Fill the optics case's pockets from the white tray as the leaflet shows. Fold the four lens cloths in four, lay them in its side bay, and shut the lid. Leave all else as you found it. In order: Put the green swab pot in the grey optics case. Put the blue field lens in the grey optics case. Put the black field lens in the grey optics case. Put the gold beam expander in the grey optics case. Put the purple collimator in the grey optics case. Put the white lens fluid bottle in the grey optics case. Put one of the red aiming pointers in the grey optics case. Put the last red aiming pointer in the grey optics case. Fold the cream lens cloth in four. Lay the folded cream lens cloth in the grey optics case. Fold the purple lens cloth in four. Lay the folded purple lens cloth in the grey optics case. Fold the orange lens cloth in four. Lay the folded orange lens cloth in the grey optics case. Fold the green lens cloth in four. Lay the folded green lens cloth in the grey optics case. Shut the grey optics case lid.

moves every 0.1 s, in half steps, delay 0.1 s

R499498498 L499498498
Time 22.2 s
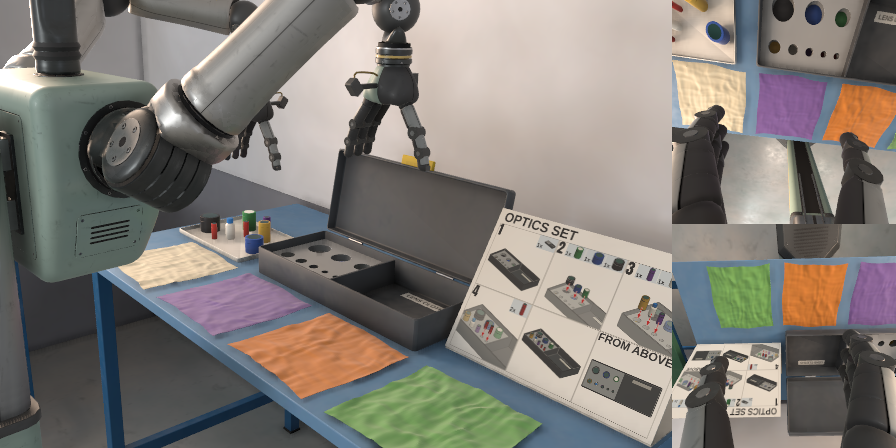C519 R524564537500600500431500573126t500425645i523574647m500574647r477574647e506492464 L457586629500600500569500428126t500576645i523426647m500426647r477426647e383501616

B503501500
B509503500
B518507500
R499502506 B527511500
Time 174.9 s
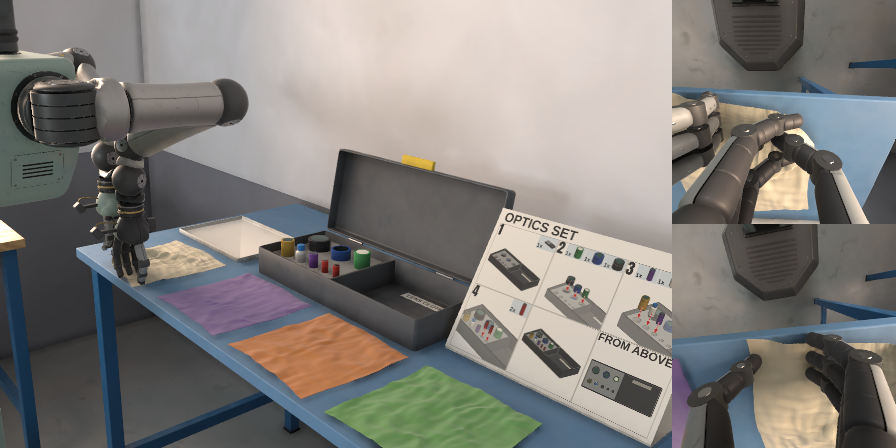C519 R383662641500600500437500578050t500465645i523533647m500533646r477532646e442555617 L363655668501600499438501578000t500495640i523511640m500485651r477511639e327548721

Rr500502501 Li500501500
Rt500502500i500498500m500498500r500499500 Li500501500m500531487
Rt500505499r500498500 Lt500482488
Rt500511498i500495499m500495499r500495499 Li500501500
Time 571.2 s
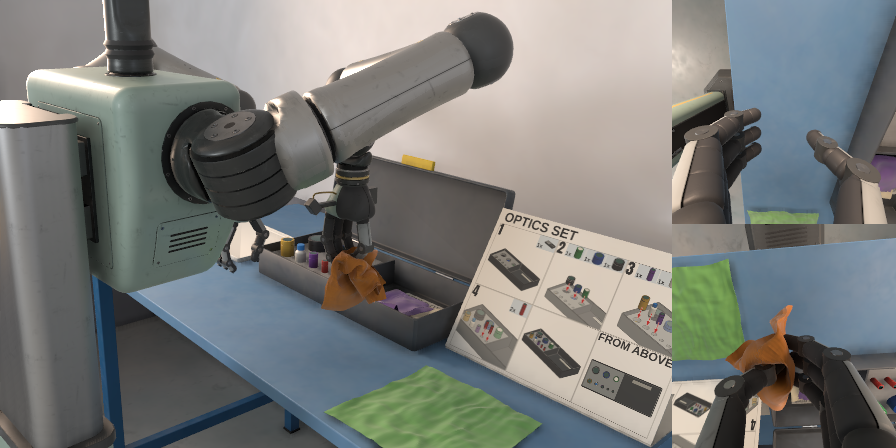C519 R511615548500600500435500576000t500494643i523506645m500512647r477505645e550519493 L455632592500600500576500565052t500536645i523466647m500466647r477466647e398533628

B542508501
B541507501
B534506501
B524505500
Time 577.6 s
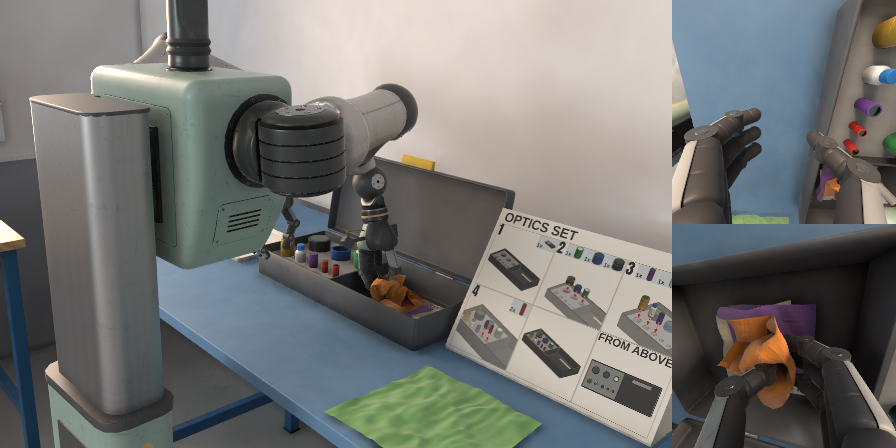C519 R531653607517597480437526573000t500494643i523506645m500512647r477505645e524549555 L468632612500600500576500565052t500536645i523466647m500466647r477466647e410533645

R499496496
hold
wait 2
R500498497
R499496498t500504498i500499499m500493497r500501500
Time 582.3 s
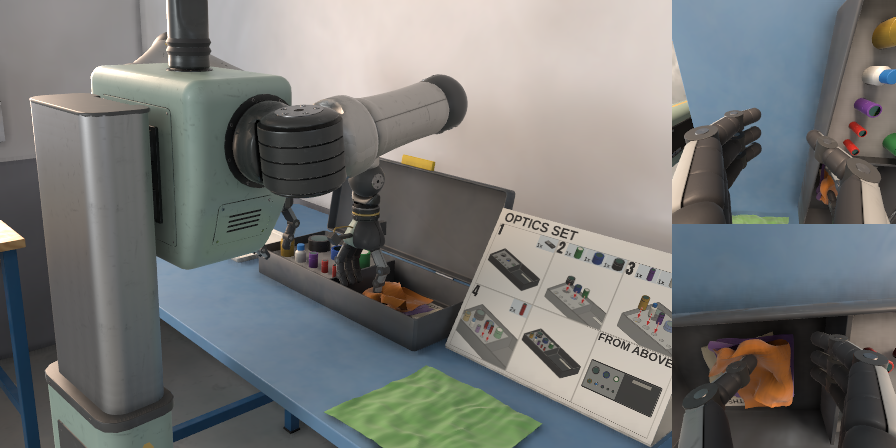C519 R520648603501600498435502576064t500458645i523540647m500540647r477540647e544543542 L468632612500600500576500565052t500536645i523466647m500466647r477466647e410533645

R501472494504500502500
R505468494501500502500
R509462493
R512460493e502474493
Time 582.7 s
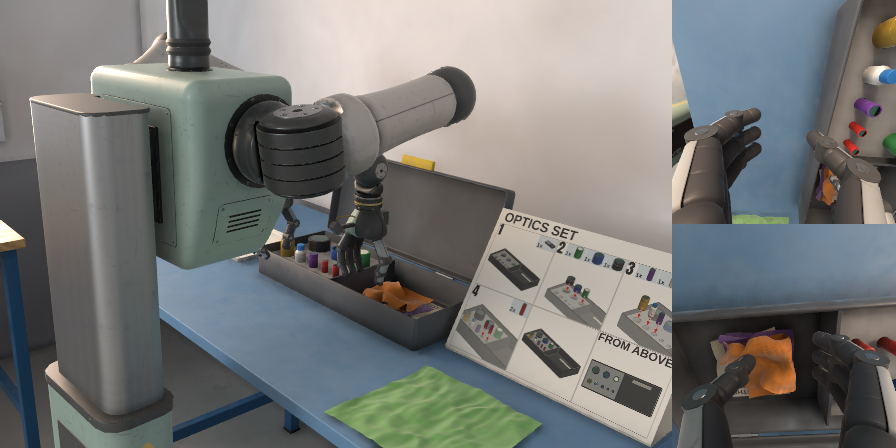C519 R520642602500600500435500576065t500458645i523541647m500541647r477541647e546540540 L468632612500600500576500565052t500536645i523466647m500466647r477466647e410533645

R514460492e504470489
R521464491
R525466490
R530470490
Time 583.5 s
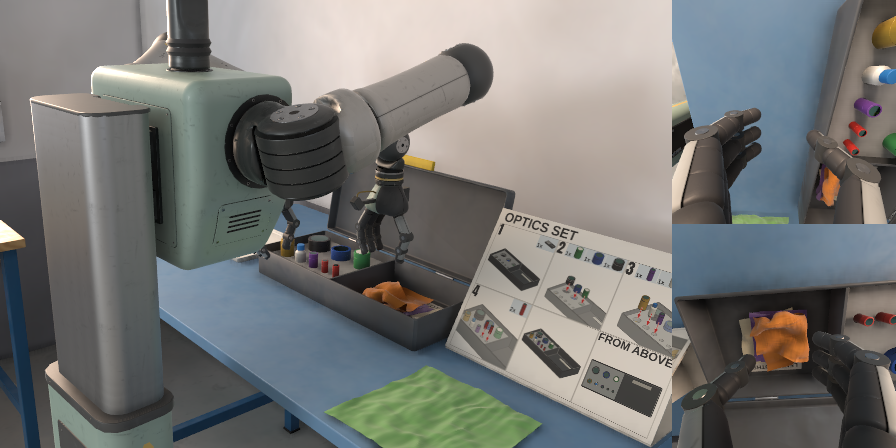C519 R531628599500600500435500576065t500458645i523541647m500541647r477541647e551531533 L469632612500600500576500565052t500536645i523466647m500466647r477466647e410533645

R517486492
R509492495
hold
hold
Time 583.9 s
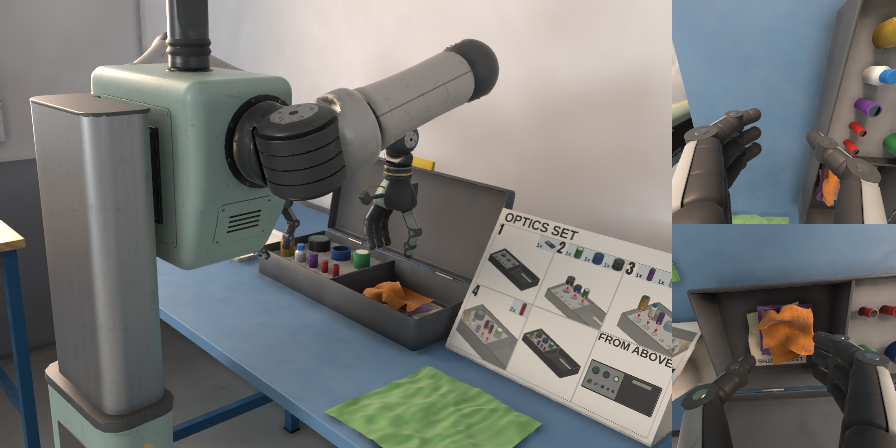C519 R534626598500600500435500576065t500458645i523541647m500541647r477541647e552529531 L468632612500600500576500565052t500536645i523466647m500466647r477466647e410533645

hold
R500508500501500502500t500496500i500503500m500503500r500503500
R502516506504500502500t500493500i500507500m500507500r500507500
R503526510505500504500t500490500i500510500m500510500r500510500
R504534512506500505500t500489500i500511500m500511500r500511500
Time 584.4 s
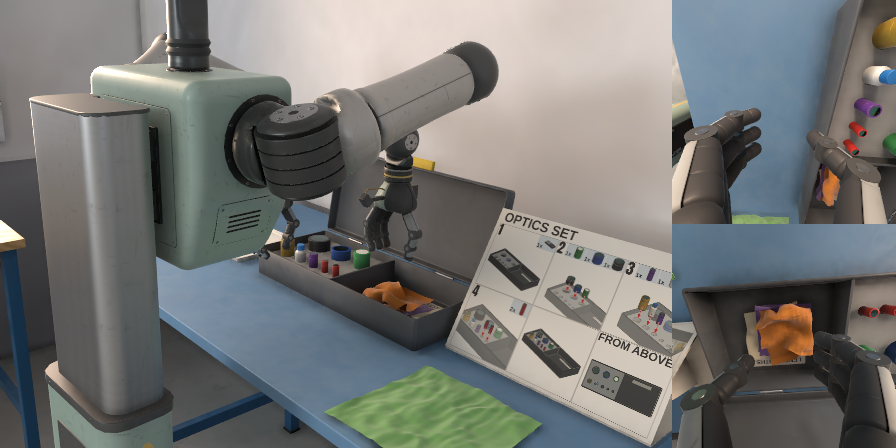C519 R535628600499600501435498576073t500454645i523545647m500545647r477545647e553532531 L468632612500600500576500565052t500536645i523466647m500466647r477466647e410533645

R504536515506500505500t500488500i500512500m500512500r500511500
R504536515506500505500r500508500
R504536515506500505500
R503534513505500504500e497526510
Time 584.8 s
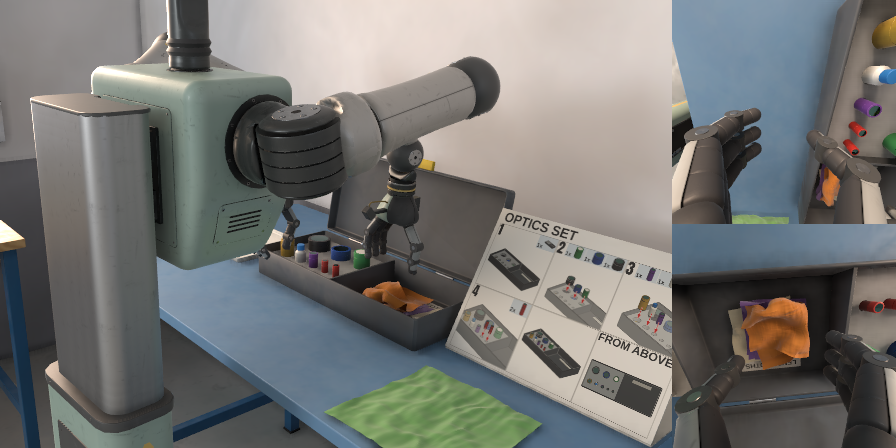C519 R536637603495600505435492576097t500442645i523557647m500557647r477557647e554538532 L468632612500600500576500565052t500536645i523466647m500466647r477466647e410533645

R503534513505500504500e498520507
R502532509505500504500
R502530503
R500528500
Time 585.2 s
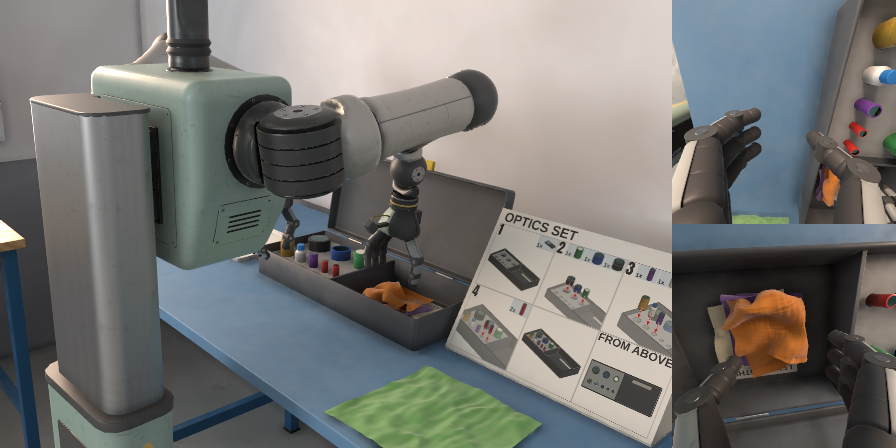C519 R536644607492599509436488576099t500441645i523558647m500558647r477558647e554543533 L468633612500600500576500565052t500536645i523466647m500466647r477466647e410533645

R500528497
R499526496
R499522496
R500516497
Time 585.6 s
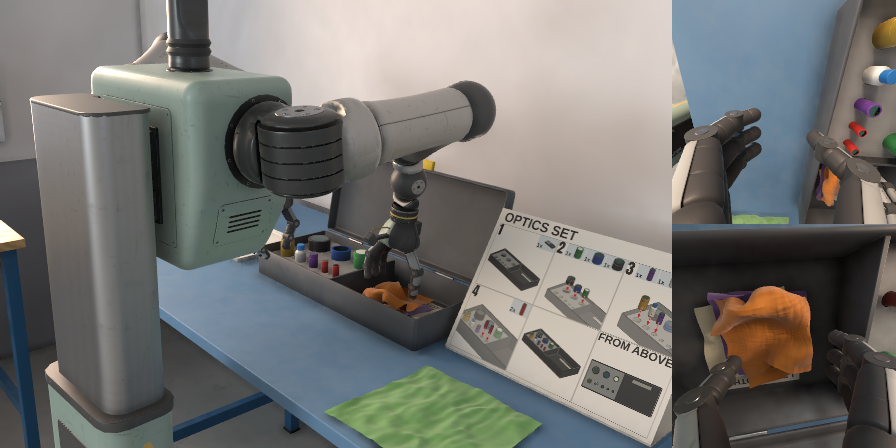C519 R536651607492599509436488576099t500441645i523558647m500558647r477558647e553547534 L468632612500600500576500565052t500536645i523466647m500466647r477466647e410533645

R499514496
R498510497
R499508498
R500504497
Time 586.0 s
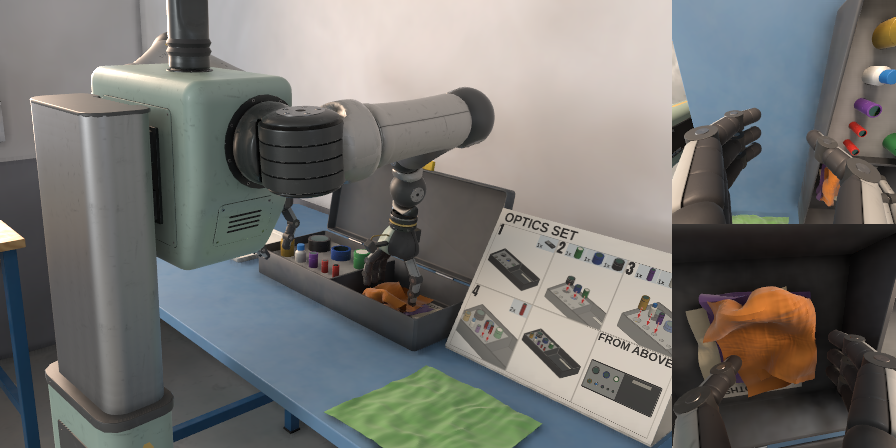C519 R536654607492599509436488576099t500441645i523558647m500558647r477558647e553549535 L468632612500600500576500565052t500536645i523466647m500466647r477466647e410533645

hold
hold
hold
R499502498
R499504498
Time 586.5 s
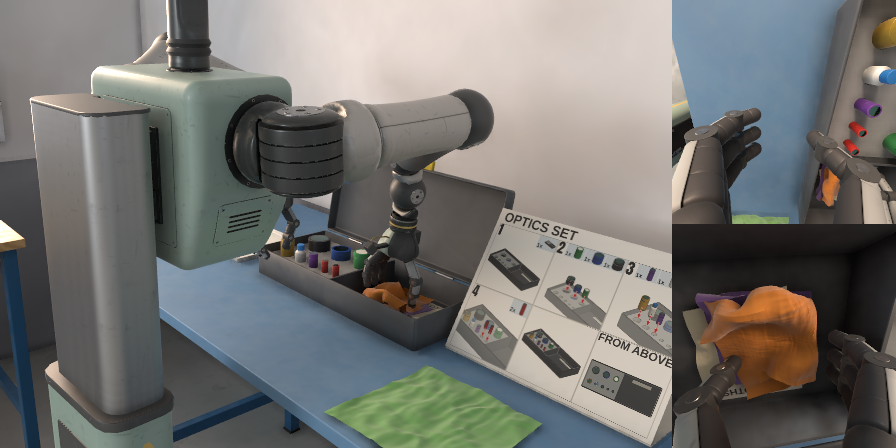C519 R536654607492599509436488576099t500441645i523558647m500558647r477558647e553549535 L468632612500600500576500565052t500536645i523466647m500466647r477466647e410533645

R500504497
R502504499
R504502502
R508500504
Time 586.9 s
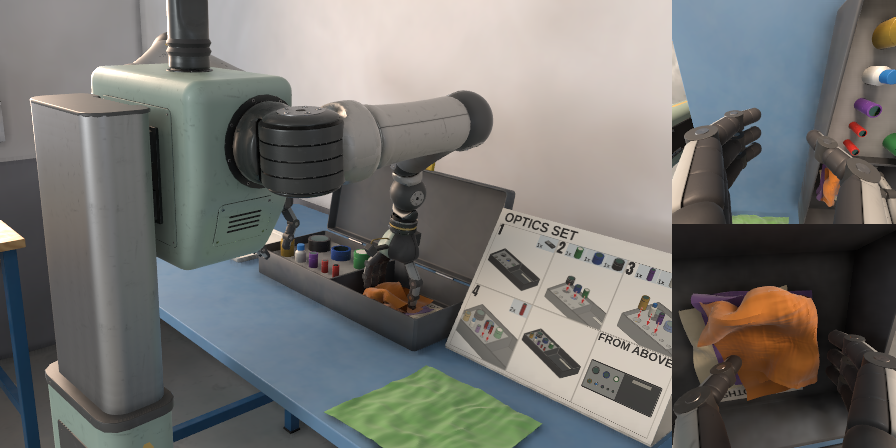C519 R536656607492599509436488576099t500441645i523558647m500558647r477558647e553550535 L468632612500600500576500565052t500536645i523466647m500466647r477466647e410533645

R512498506
R511498507
R512498509
R512500509
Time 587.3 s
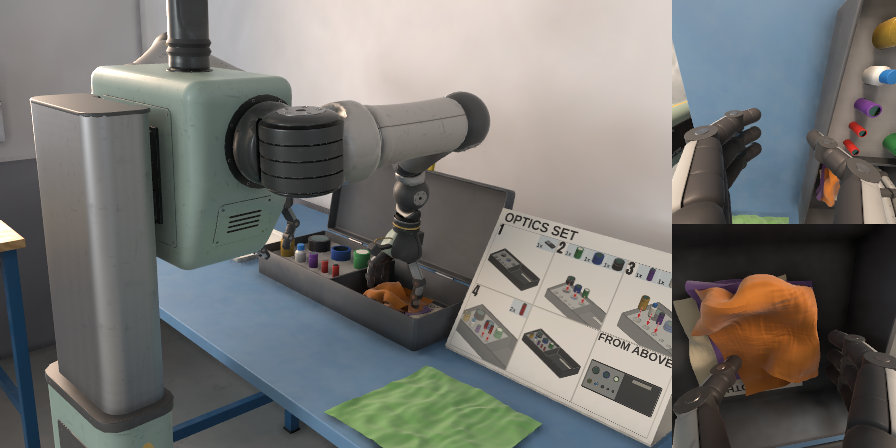C519 R539656609492599509436488576099t500441645i523558647m500558647r477558647e551550536 L468632612500600500576500565052t500536645i523466647m500466647r477466647e410533645

R511500507
R511500507
R511498507
R511498507
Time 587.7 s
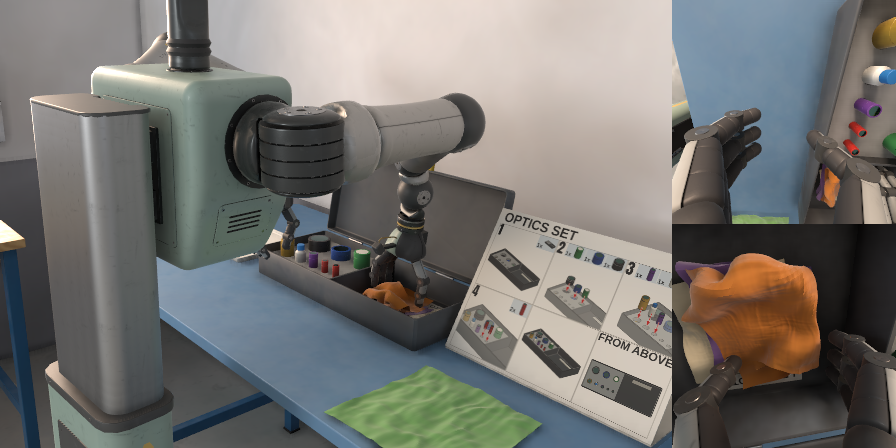C519 R541656612492599509436488576099t500441645i523558647m500558647r477558647e550551538 L468632612500600500576500565052t500536645i523466647m500466647r477466647e410533645

R509500505
R507500502
R503498500
hold
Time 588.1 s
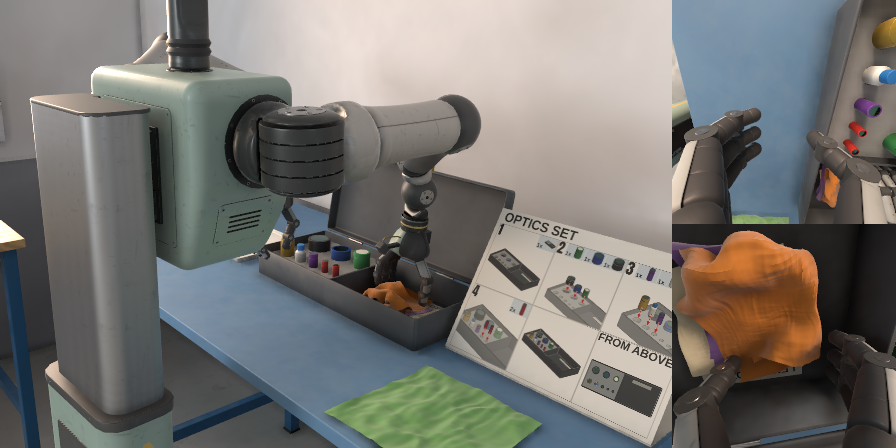C519 R543656613492599509436488576099t500441645i523558647m500558647r477558647e549552539 L468632612500600500576500565052t500536645i523466647m500466647r477466647e410533645

hold
R499492496t500503500i500499500m500499500r500499500
R499486496t500506500i500495500m500495500r500495500
R500478497i500492500m500492500r500492500
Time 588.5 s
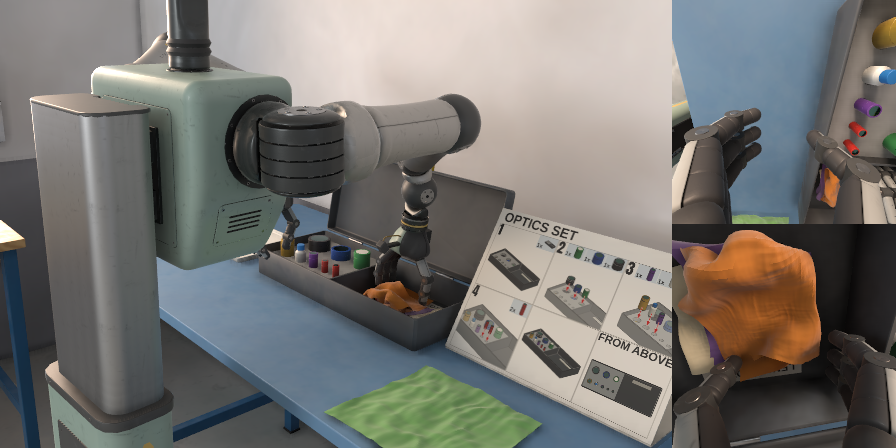C519 R543655613492599509436488576096t500443645i523557647m500557647r477556647e549551539 L468632612500600500576500565052t500536645i523466647m500466647r477466647e410533645

R500474497t500503500i500495500m500495500r500495500
R499472496i500495500m500495500r500495500
R498472494t500501500i500496500m500496500r500496500
R494466489499500498500t500502500i500496500m500496500e496474501
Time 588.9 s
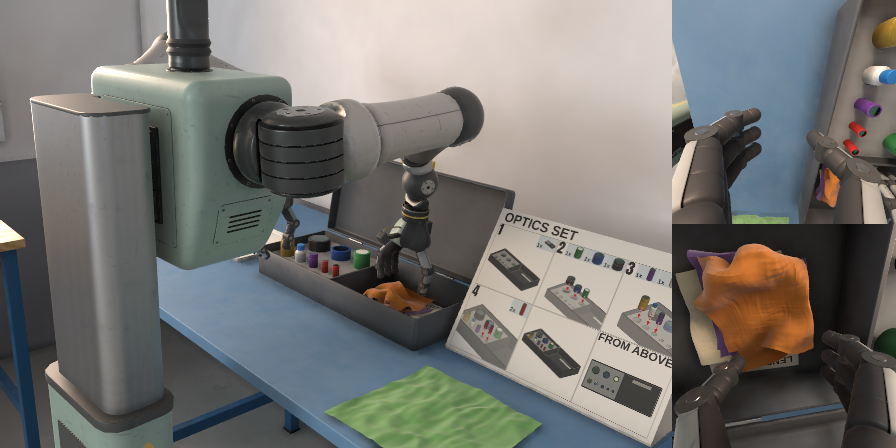C519 R543650613492599509436488576087t500446645i523551647m500551647r477550647e550548538 L468632612500600500576500565052t500536645i523466647m500466647r477466647e410533645

R492462483495500496500t500504500
R490458480494500495500t500505500
R488458479492500493500t500503500i500498500m500498500r500498500
R490456477492500493500t500501500i500499500m500499500r500499500
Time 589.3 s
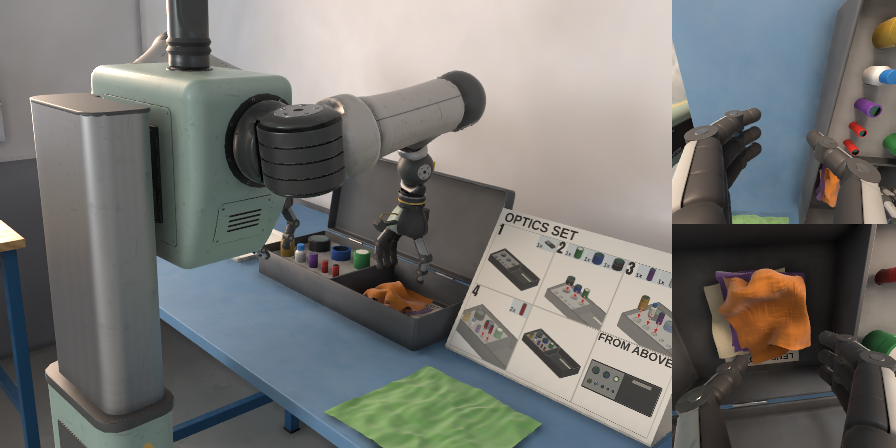C519 R541641609496600505435494576080t500449645i523548647m500548647r477548647e549540537 L468632612500600500576500565052t500536645i523466647m500466647r477466647e410533645

R487458477494500495500
R486460475494500495500t500501500i500501500
R485464471
R481468469
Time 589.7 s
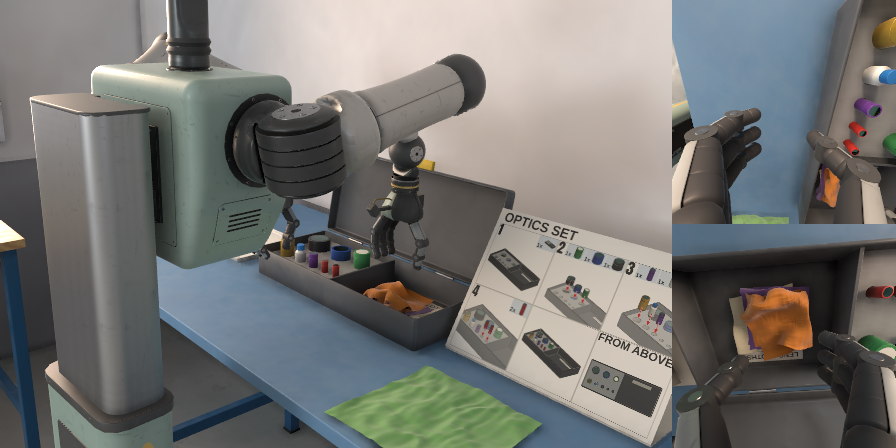C519 R538632605500600500435499576080t500450645i523547647m500547647r477547647e550534535 L468632612500600500576500565052t500536645i523466647m500466647r477466647e410533645

R479472466t500501500
R477472464
R479472466e506478485
R483478475
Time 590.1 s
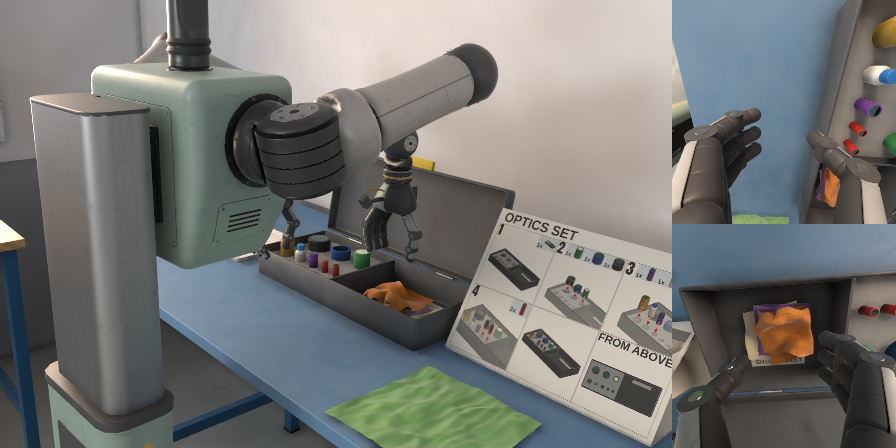C519 R533626598500600500435499576079t500450645i523548647m500547647r477547647e553529531 L469632612500600500576500565052t500536645i523466647m500466647r477466647e410533645

R487484480
hold
hold
R500500497
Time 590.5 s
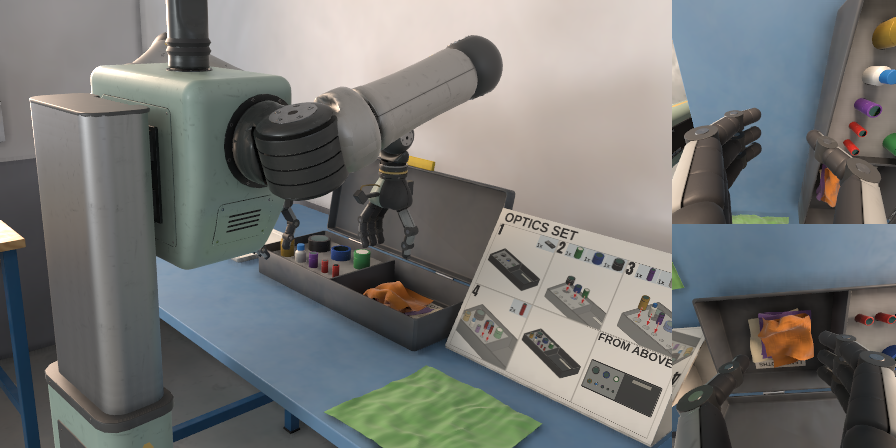C519 R532624596500600500435499576079t500450645i523548647m500547647r477547647e553527529 L468632612500600500576500565052t500536645i523466647m500466647r477466647e410533645

hold
R499498496499498498500t500502500i500498500m500498500r500498500 Lt500501500i500499500m500499500r500498500
R499498488500492500500t500505500i500495500m500495500r500495500 L504498495
R498500478500484500500t500509500i500492500m500492500r500492500 L507498492
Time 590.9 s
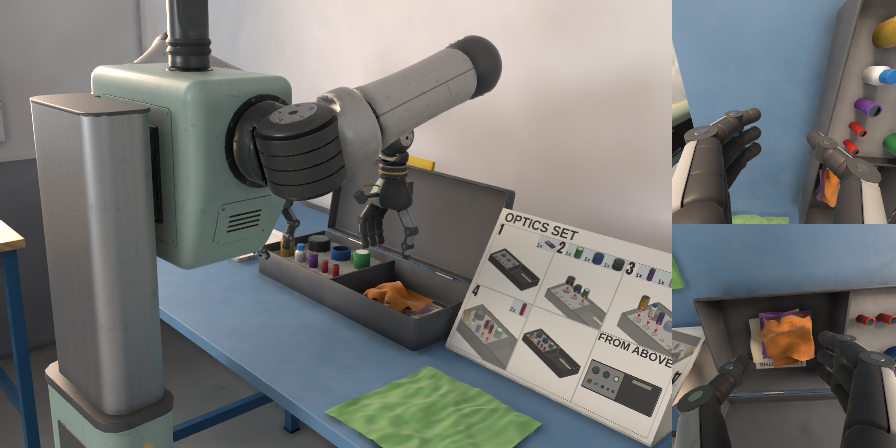C519 R532625595500600500433500574076t500452645i523546647m500545647r477545647e554527529 L469632612500600500576500565053t500536645i523465647m500465647r477465647e410533645

R500502467500476500500t500511500i500490500m500490500r500490500 L510498490t500501500
R502502460500468500500t500509500i500495500m500495500r500495500 L511498489
R502502460500466500500t500504500i500495500m500495500r500495500 L513498487
R499502460500466500500t500501500i500499500m500499500r500499500 L513500487
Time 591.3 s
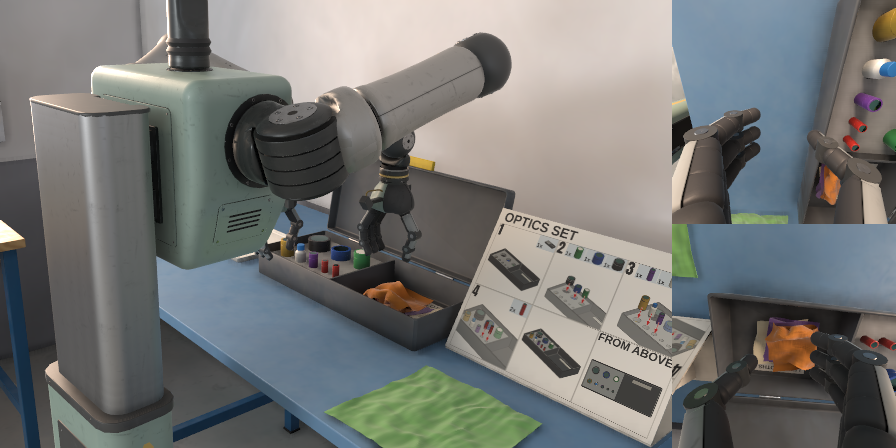C519 R532625588500600500418500558058t500461645i523538647m500537647r477537647e557526524 L471632610500600500576500565054t500537645i523465647m500465647r477465647e414533644

R499502460501466502500t500504500i500497500m500497500r500497500 L511500489
R500502457501466502500t500501500i500499500m500499500r500499500 L513498487
R501502459500466500500t500503500i500498500m500498500r500498500e510488477 L516498485
R499502460500466500500t500501500m500499500r500499500 L518498484
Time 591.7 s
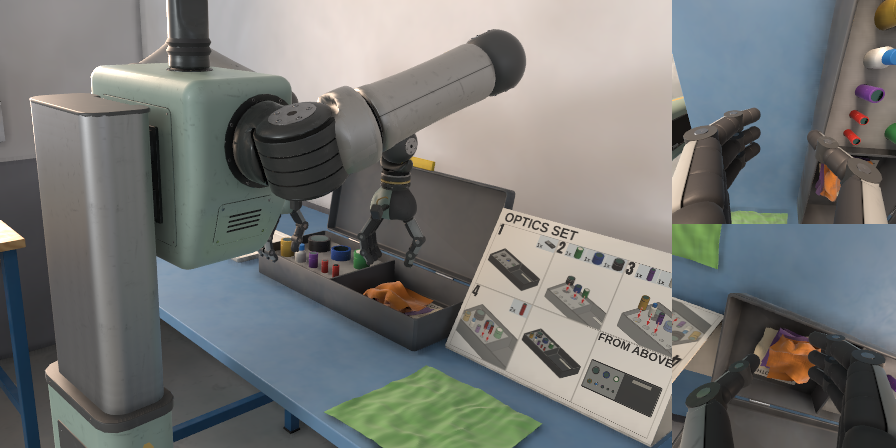C519 R532626580500600500408500538055t500463645i523536647m500536647r477536647e560525519 L474633608500600500576500565054t500537645i523465647m500465647r477465647e417533644

R498502461500466500500 L519500483
R501504462500466500500 L521500481
R499506466500466500500 L526500478
R497506470500466500500 L529502475
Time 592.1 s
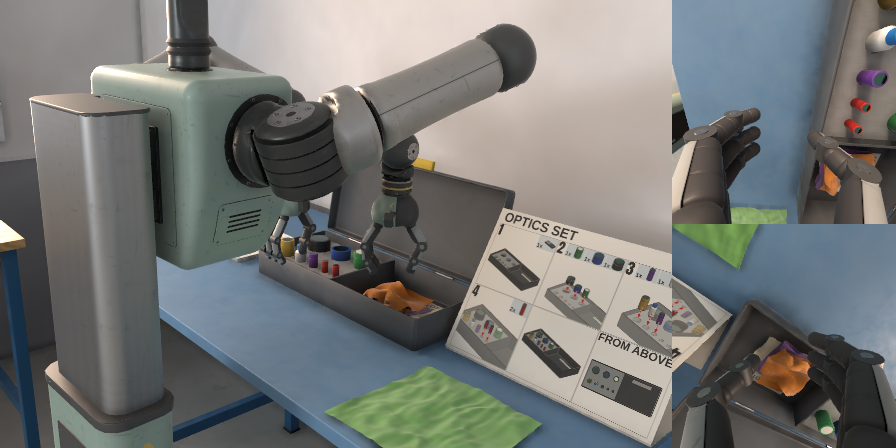C519 R532627572500600500401500512054t500463645i523535647m500535647r477535647e562522514 L479633605500600500576500565054t500537645i523465647m500465647r477465647e423532643

R495508471500466500500 L529502475
R495508474500468500500 L529500475
R493508475500466500500e501494492 L529500472e543496487
R493508475500466500500 L529502472
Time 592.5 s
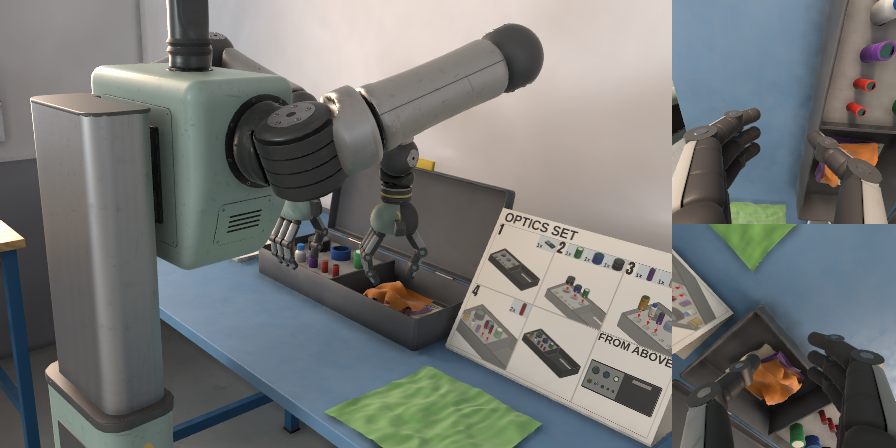C519 R531630566500600500401500483054t500463645i523535647m500535647r477535647e563522510 L486633599500600500576500565054t500537645i523465647m500465647r477465647e434532640

R494510472500466500500 L529502472
R493510475500466500500 L529502472
R494510476500466500500 L529502472
R493510475500466500500 L528500474
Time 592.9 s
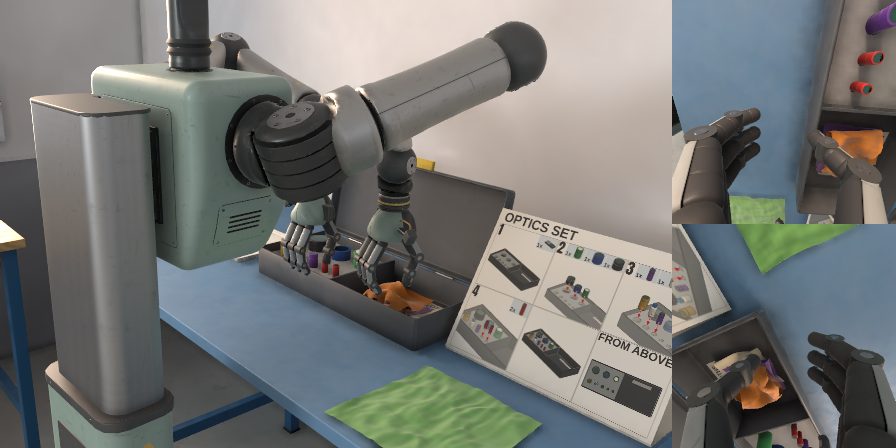C519 R530632561500600500409500458054t500463645i523535647m500535647r477535647e564522508 L493634593500600500576500565054t500537645i523465647m500465647r477465647e443533637

R493508475500466500500 L529500475
R493508475500468500500 L528502474
R494506479500474500500e504496492 L521502478
R496504485500482500500e500496497 L515500486
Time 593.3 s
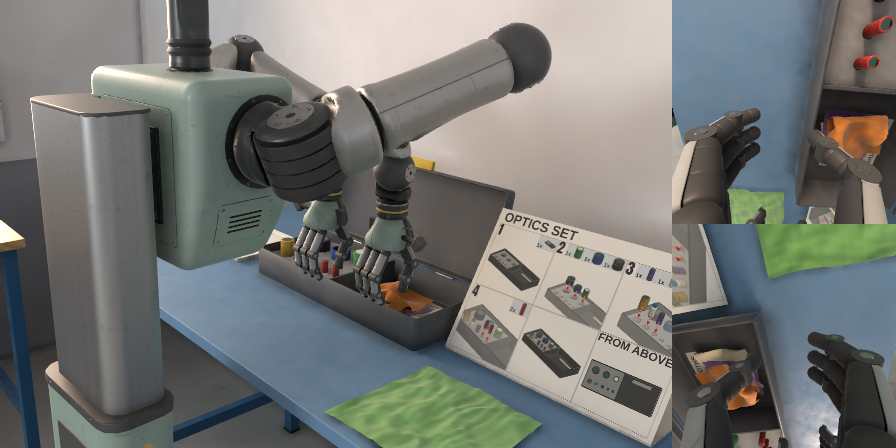C519 R529634556500600500422500438054t500463645i523535647m500535647r477535647e565521506 L499635588500600500576500565054t500537645i523465647m500465647r477465647e450534634

L507498492
hold
hold
hold
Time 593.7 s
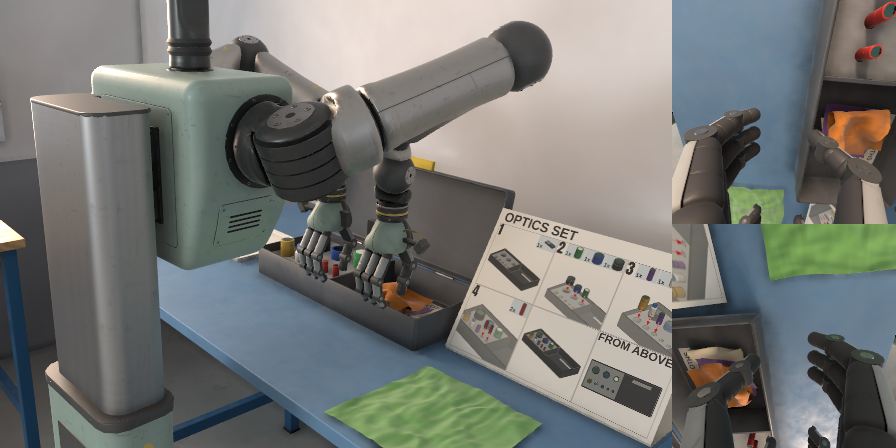C519 R529634555500600500424500435054t500463645i523535647m500535647r477535647e565521506 L500635587500600500576500565054t500537645i523465647m500465647r477465647e452534633

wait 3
R497500500 L497498500
hold
hold
L497500500
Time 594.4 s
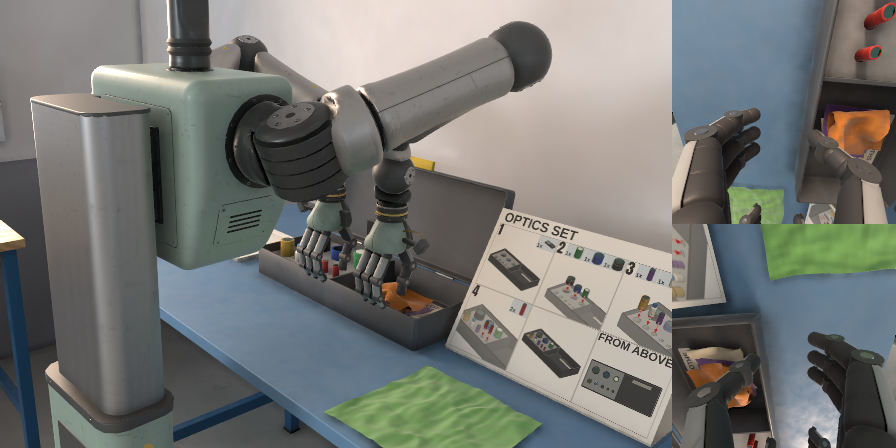C519 R528635555500600500424500435054t500463645i523535647m500535647r477535647e565521506 L500635587500600500576500565054t500537645i523465647m500465647r477465647e451534633

hold
B499498500
B496490500
B492480500
B488469499
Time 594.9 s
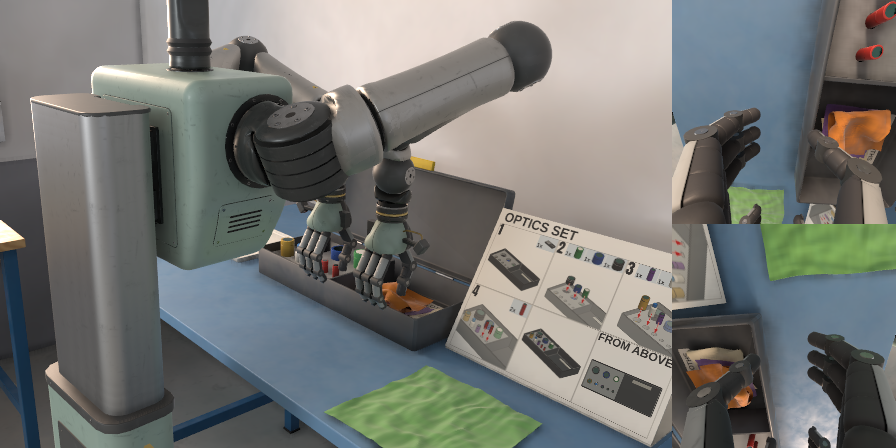C519 R529635554500600499424500435054t500463645i523535647m500535647r477535647e567521502 L500635586500600500576500565054t500537645i523465647m500465647r477465647e453534629

R503498488501500502500 B485461498
B481453498
B479447499
B477442499
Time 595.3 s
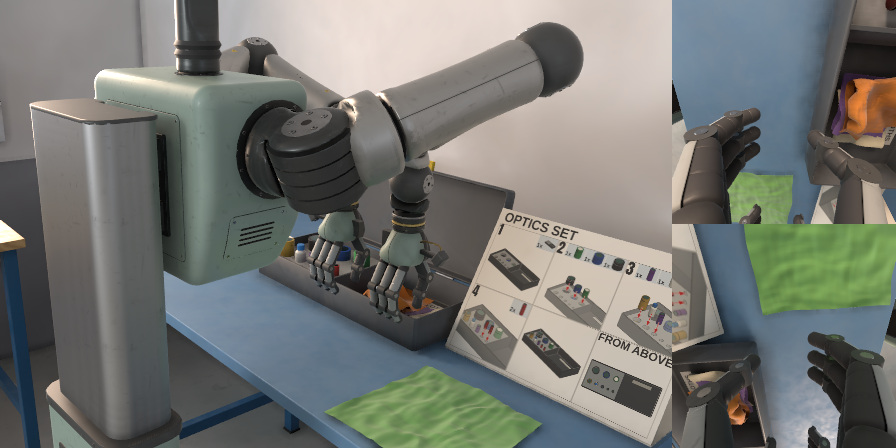C519 R536635537500600500424500435054t500463645i523535647m500535647r477535647e572521488 L507635569500600500576500565054t500537645i523465647m500465647r477465647e459534615

B476440499
B475439498
B476440498
B477443498
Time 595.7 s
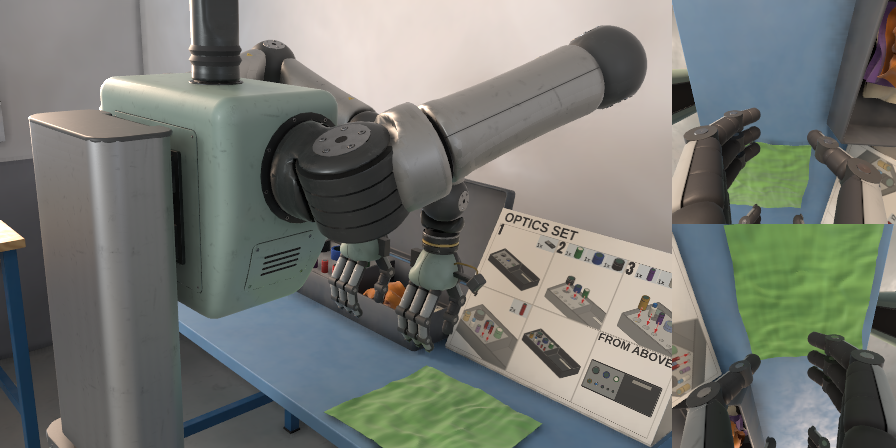C519 R548635507500600500423500436054t500463645i523535647m500535647r477535647e586521455 L520635540500600500577500564054t500537645i523465647m500465647r477465647e473534582

B480448498
B482454499
B485462499
B489472499
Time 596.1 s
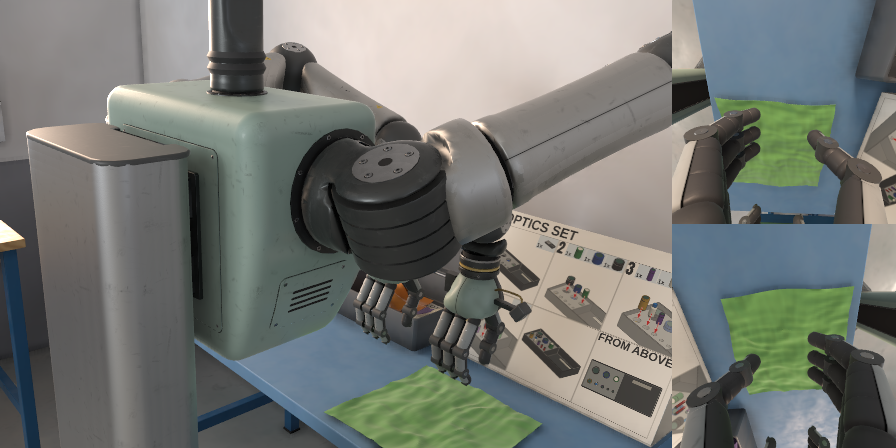C519 R557635486500600500423500436054t500463645i523535647m500535647r477535647e592521437 L528635519500600501577500564054t500537645i523465647m500465647r477465647e480534566

B493482499
B497492500
hold
hold
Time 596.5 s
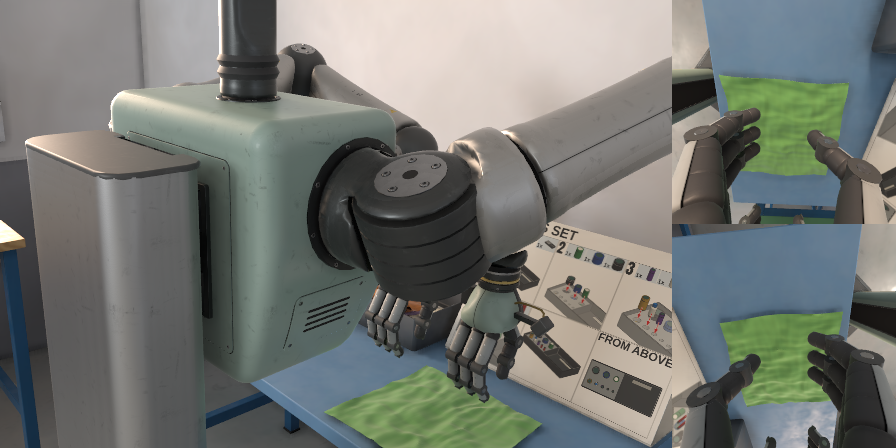C519 R560635477500600500423500436054t500463645i523535647m500535647r477535647e596521429 L532635510500600500577500564054t500537645i523465647m500465647r477465647e483534557

hold
R499498496
hold
hold
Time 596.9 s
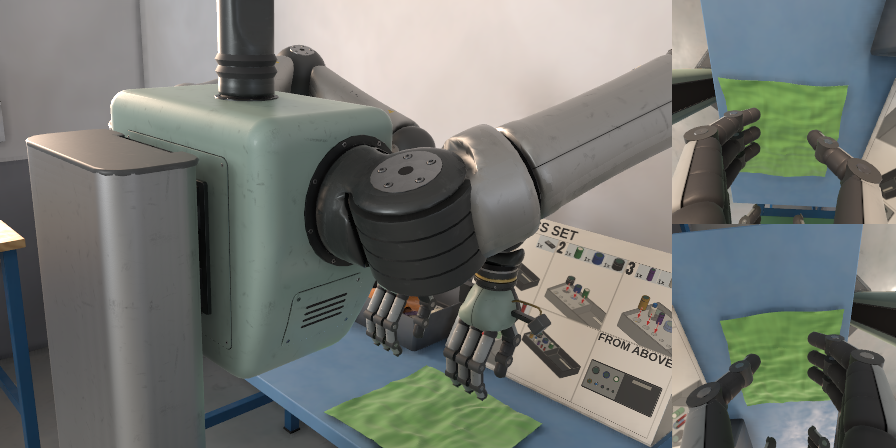C519 R560635478500600500423500436054t500463645i523535647m500535647r477535647e596521429 L532635511500600500577500564054t500537645i523465647m500465647r477465647e484534557

hold
hold
R498512501 L498512501
R498526501 L498526501
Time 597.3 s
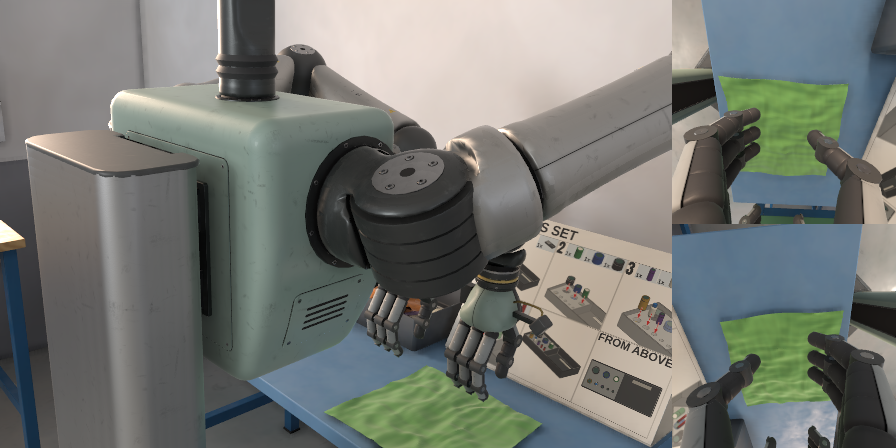C519 R560635478500600500423500436054t500463645i523535647m500535647r477535647e596522429 L532635511500600500577500564054t500537645i523465647m500465647r477465647e484535557

R500538503 L500538503
R501548504 L499546506
R499552506500498500500 L498550507500498500500
R498550507 L498552504
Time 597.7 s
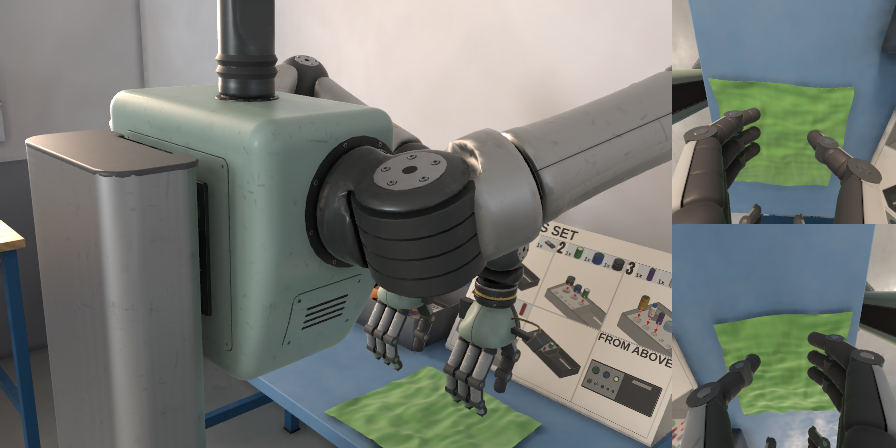C519 R560644479500600499423499436054t500463645i523535647m500535647r477535647e597530433 L532644512500600500577500564054t500537645i523465647m500465647r477465647e485541558

R498550504 L498552504
R500548503e509556505 L498548504
R500544503 L500544503502498499500
R500538503 L500536503
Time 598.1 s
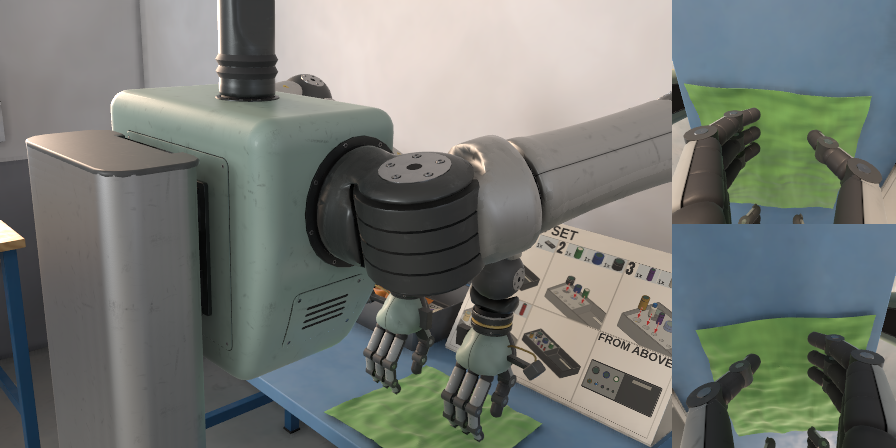C519 R560656480499600499424499436054t500463645i523535647m500535647r477535647e598540436 L532656513500600500576500565054t500537645i523465647m500465647r477465647e487549557

R498528501502498499500 L498528501e504514499
R497522500 L497522500
R497512500 L499512498
R497506500e505522494 L499506498
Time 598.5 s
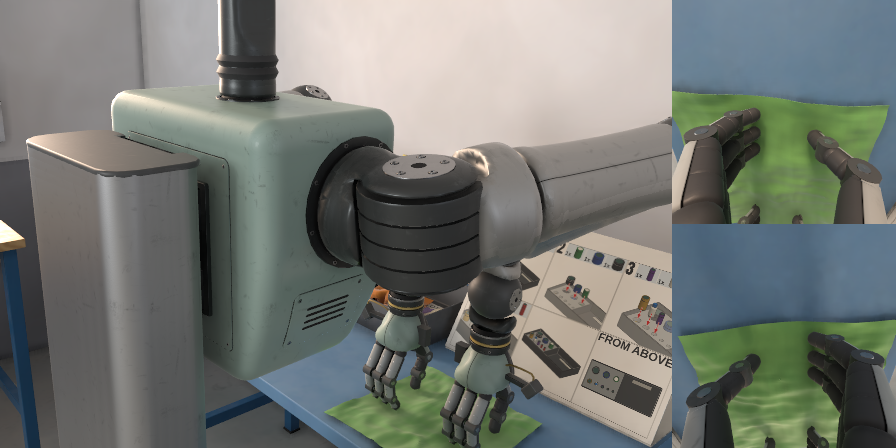C519 R560662481500600500424500435054t500463645i523535647m500535647r477535647e597544437 L532662513500600501576500565054t500537645i523465647m500465647r477465647e488552557

Re505516494
Rm500501500r500501500
R500504500t500499500 Lm500499500
hold
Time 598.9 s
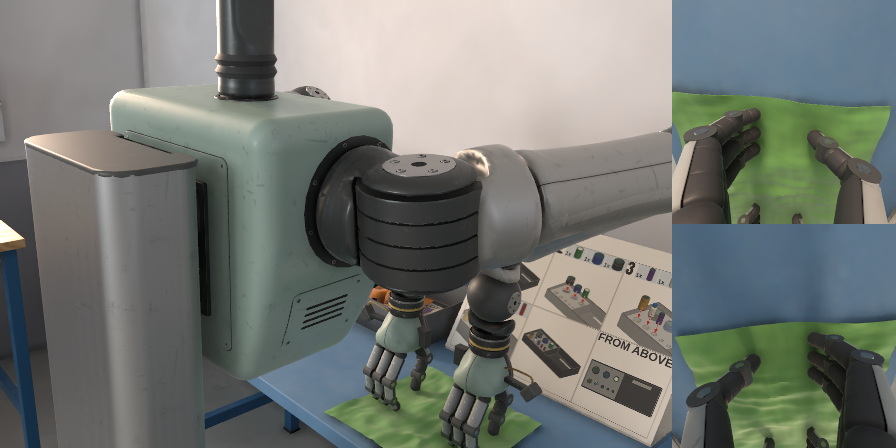C519 R560662481500600500424500435054t500463645i523535647m500535647r477535647e598545436 L532662513500600500576500565054t500537645i523465647m500465647r477465647e488552557

Rt500502500i500498500m500498500r500498500 Lt500498500i500502500m500502500r500502500
R502502499t500504500 L500504500t500497500i500501500m500501500
R503502500t500508499i500496500m500496500r500496500 L501504502t500493499i500503500m500504500r500504500
R504502502t500513497i500493499m500494499r500494499 L502504503t500488497i500506499m500506499r500506499
R504502502t500513497i500493499m500493499r500493499 L502504503t500487497i500508499m500507499r500507499
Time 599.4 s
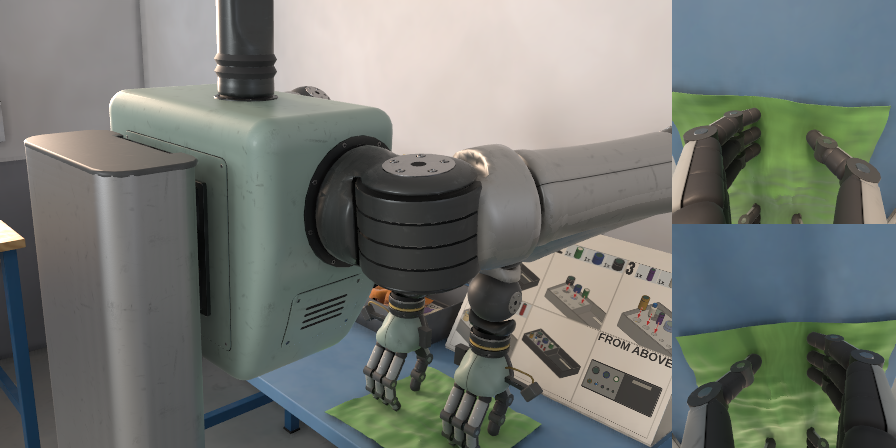C519 R561662481500600500424500435050t500466645i523534646m500534647r477534647e598546436 L532662514500600500576500565051t500534645i523465646m500466646r477466646e488552557

R502502503500500500500t500511498i500493499m500493499r500493499 L502504503t500489498i500508499m500507499r500507499
R502502503t500508499i500494500m500493500r500493500 L502504503t500492499i500507500m500507500r500506500
R502500503t500506499i500494500m500494500r500494500 L502502503t500494499i500506500m500506500r500506500
R504500502t500506499i500494500m500494500r500494500 L502502503t500494499i500505500m500506500r500506500
